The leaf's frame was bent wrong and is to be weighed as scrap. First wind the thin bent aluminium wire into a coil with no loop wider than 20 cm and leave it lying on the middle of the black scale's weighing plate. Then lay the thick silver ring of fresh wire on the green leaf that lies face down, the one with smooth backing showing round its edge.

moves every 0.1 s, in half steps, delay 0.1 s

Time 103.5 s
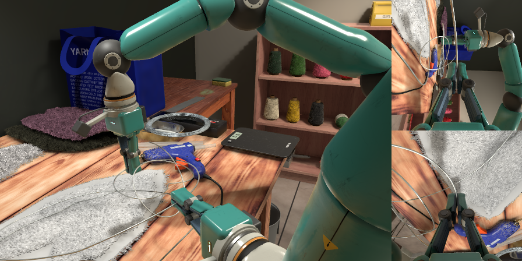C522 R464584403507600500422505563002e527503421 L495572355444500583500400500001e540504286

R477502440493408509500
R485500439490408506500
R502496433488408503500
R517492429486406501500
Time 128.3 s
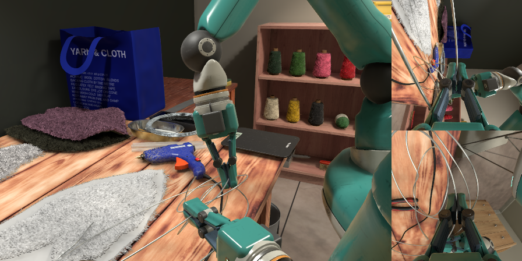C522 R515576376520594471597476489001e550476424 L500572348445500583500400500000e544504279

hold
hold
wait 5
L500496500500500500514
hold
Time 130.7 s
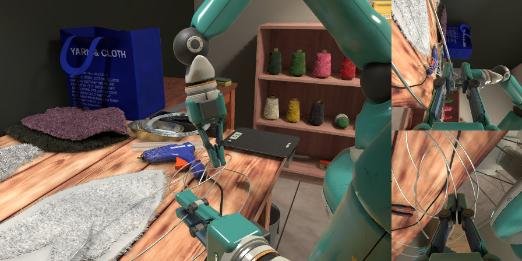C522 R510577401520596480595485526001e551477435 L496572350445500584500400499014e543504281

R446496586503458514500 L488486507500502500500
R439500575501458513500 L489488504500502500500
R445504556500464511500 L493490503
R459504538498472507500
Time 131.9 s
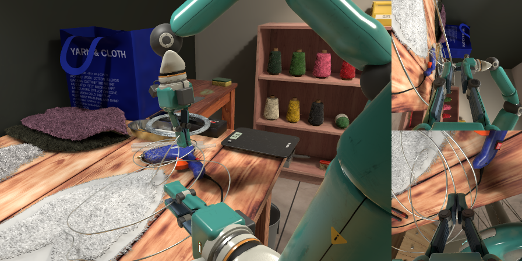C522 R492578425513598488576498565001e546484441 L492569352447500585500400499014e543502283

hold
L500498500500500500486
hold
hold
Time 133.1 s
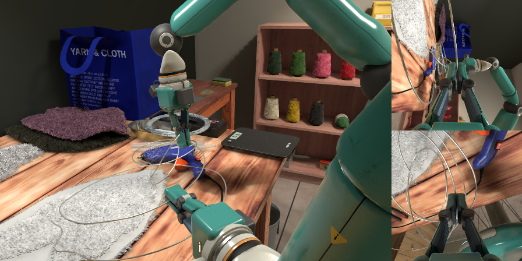C522 R492578425513598488576498565001e546484441 L492569352447500585500400499001e543502284

R444502479497432503500
R433504471498414505500
R430504463498408507500
R432502458499406509500
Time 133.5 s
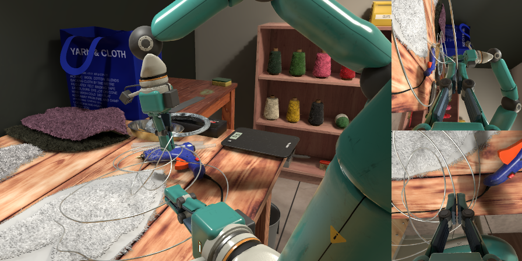C522 R481579421515599493537501593001e537492435 L492569352447500585500400499001e543502284

R436502452498404512500
R441500448496404512500
R448500443494406511500
R455500440492404512500
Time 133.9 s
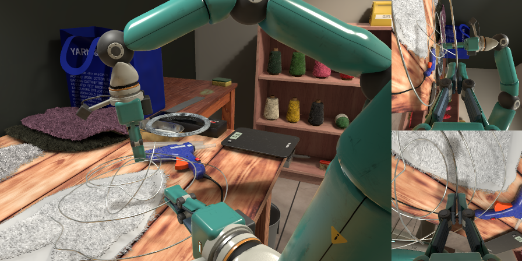C522 R466580410510599500468503595002e528502424 L492569352447500585500400499001e543502284

R467498438490404513500
R481494435487404511500
R496492435486404508500
R509494436487404505500
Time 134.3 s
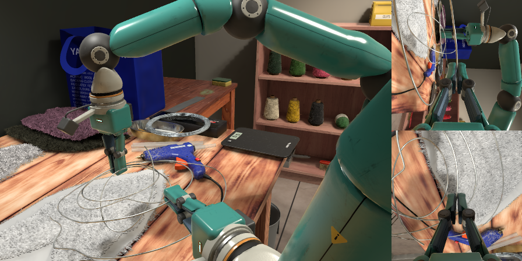C522 R458580397503600498414503551002e525507415 L492569352446500584500400499001e543502284

R517492440487404505500
R524488446486404503500
R530486452487404501500
R536488456489402500500
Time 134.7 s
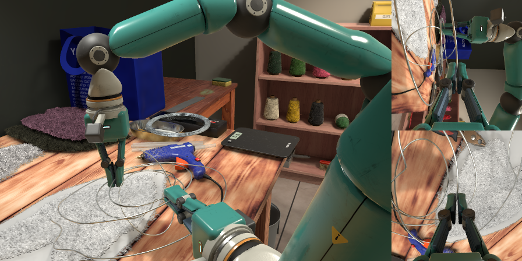C522 R461579383504599490402502482002e526506411 L492569352446500584500400499001e543502284

R541488462492402501500
R544488470493404503500
R545488478489404504500
R544488485488408507500
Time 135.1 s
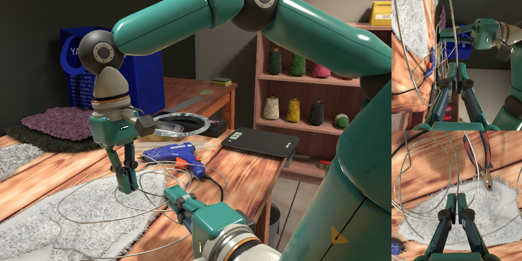C522 R470577375511599489438498421002e528502408 L492569352446500584500400499001e543502284

R536490492490424506500
R526492496493444505500
R514496499494468502500
R504498500498488501500
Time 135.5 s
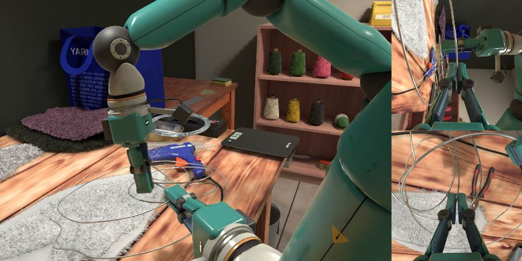C522 R478575372513599489489490401002e532496409 L492569352446500584500400499001e543502284

R501496502500496500500
hold
hold
hold
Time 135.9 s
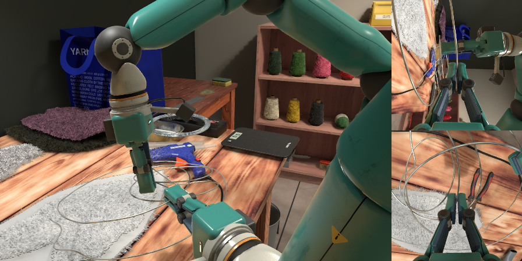C522 R478575372513598489494489401002e532495409 L492569352446500584500400500001e543502284

R501498502500496500500
hold
R501498502500502500500
R497496510504526499500
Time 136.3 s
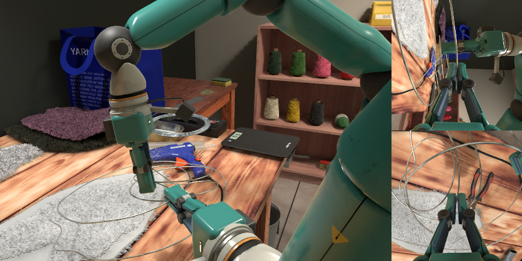C522 R478575372514598489494489401002e532496409 L492569352446500584500400500001e543502284

R494496517507554497500
R492498524510574494500
R492500529510586494500
R493500533509592494500
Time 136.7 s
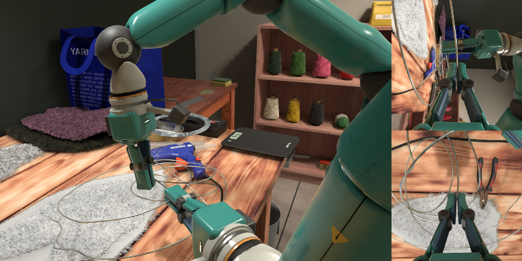C522 R477575376512599489457495410001e532495411 L492569352446500584500400500001e543502284

R497500536507594497500
R500500539508594499500
R502500538508590499500
R505498535509580501500
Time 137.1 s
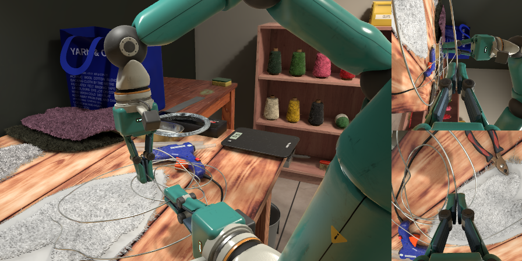C522 R476576384507599488408501460001e534492417 L492569352447500585500400499001e543502284

R506498528507564502500
R504498516504534500500
R501496504502510499500
hold
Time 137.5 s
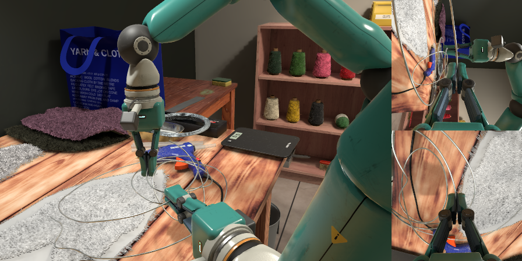C522 R476576390501600491400502506001e536489420 L492569352447500585500400499001e543502284

R502498499500500500500
hold
R501498502500502500515
R500496500
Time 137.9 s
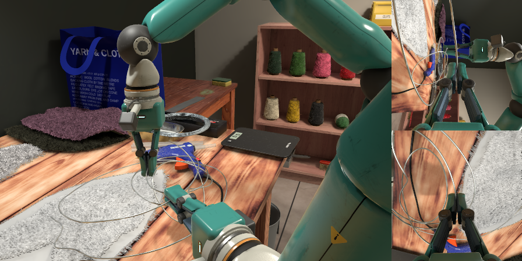C522 R476576389502600491400502507001e536489420 L492569352447500585500400499001e543502284

hold
hold
hold
hold
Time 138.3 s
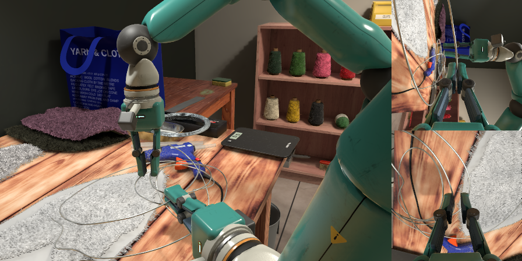C522 R476576389502600491400502507016e536489420 L492569352447500585500400499001e543502284

hold
hold
hold
hold
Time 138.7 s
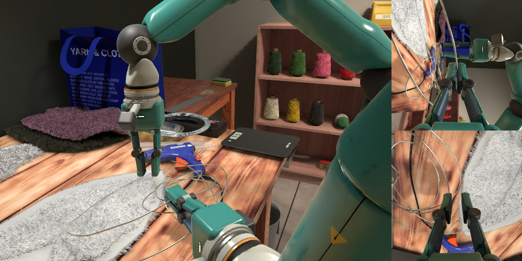C522 R476576389502600491400502507016e536489420 L492569352447500585500400499001e543502284

hold
hold
hold
hold
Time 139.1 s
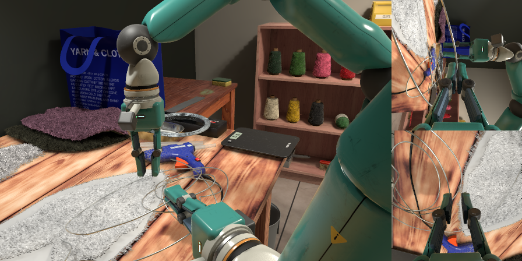C522 R476576389502600491400502507016e536489420 L492569352447500585500400499001e543502284

hold
hold
hold
hold
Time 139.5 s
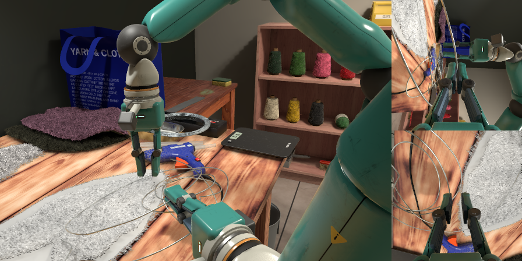C522 R476576389502600491400502507016e536489420 L492569352447500585500400499001e543502284

hold
hold
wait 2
R498484505500500500503
R491470510499502498500
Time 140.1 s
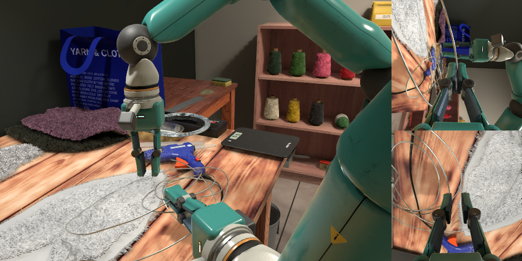C522 R476576389502600491400502507016e536489420 L492569352447500585500400499001e543502284

R483452517
R482444520499510498500
R499458513497546493500
R520482503497584486500
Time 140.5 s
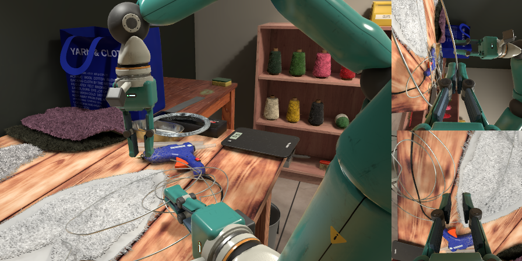C522 R473566393503599490401504516019e537488421 L492569352447500585500400499001e543502284

R532494498497600482500
R533498496496602480500
R533498496496604478500
R533498498499604475500
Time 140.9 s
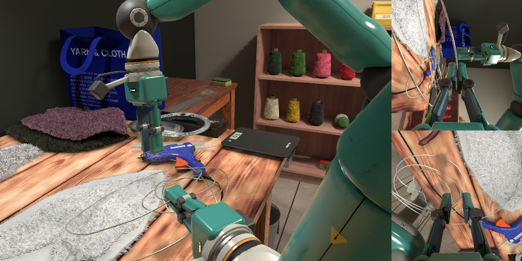C522 R478565393506599485432516572019e540485424 L492569352447500585500400499001e543502284

R533498498501604474500
R535500495500602472500
R535498495501602470500
R533498498502602467500
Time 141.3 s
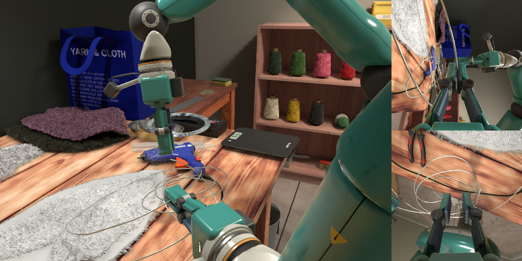C522 R487566392511596476517522596019e543482427 L492569352447500585500400499001e543502284

R533498498504600466500
R533498498505600464500
R535502495506598461500
R538510492507594463500
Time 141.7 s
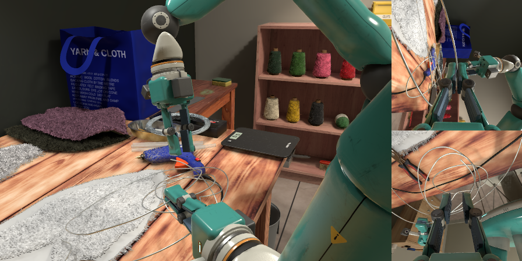C522 R494566391515594469583505556019e546480430 L492569352447500585500400499001e543502284

R537530485507572469500
R536546482505544481500
R527544481501520491500
R518532486499506498500
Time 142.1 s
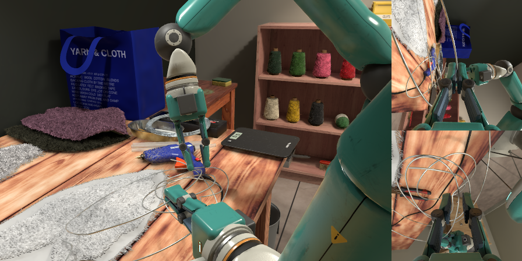C522 R501574388518592465598485513019e546480431 L492569352447500585500400499001e543502284

R510516494
hold
hold
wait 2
R500498500500500500481
